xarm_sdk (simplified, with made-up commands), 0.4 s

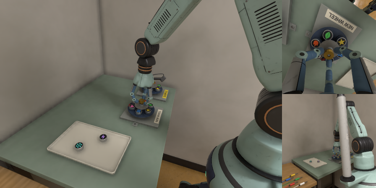R 413 -90 83, 1 0 -100, -14 99 0, 32, tips 0 -24 147, 21 12 147, -21 12 147. Base. Camera 171 424 456, 38 -77 -51, -88 -47 7
arm.set_servo_cartesian([413.3, -90.4, 83.0, -179.9, 0.4, -172.2])
arm.set_gripper_position(192)
arm.move_thumb(0.0, -23.9, 146.5)
arm.move_index(21.1, 11.8, 146.7)
arm.move_middle(-20.8, 12.1, 147.2)
base.move(0.0, 0.0, 0.0)

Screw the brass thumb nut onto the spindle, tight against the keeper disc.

arm.set_servo_cartesian([413.2, -90.4, 82.0, -179.9, 0.4, -173.7])
arm.set_gripper_position(157)
arm.move_thumb(0.0, -18.9, 146.5)
arm.move_index(16.1, 9.8, 146.7)
arm.move_middle(-15.8, 9.1, 146.2)
